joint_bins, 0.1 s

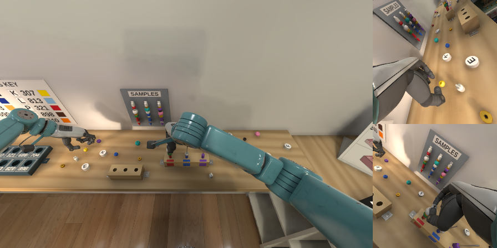R joints 54 8 -63 106 21 -90 66, 455 64 114, -3 21 -98, 99 17 0, 3, tips 18 33 106, 19 58 108, 6 44 66. L joints 57 51 -51 44 106 -71 -84, 522 454 18, 0 0 -100, -50 87 0, 15, tips 17 -26 106, 17 -68 107, 6 -43 74. Torso joints 350. Base. Head 0 45. Camera 135 0 548, 71 0 -71, 0 -100 0

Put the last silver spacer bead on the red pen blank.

127 128 127 126 126 130 128 0 128 128 128 128 128 128 128 128 128 125 127 129 128 128 130 127 33 128 127 127 129 130 127 128 128 126 128 128 128 128 128 128
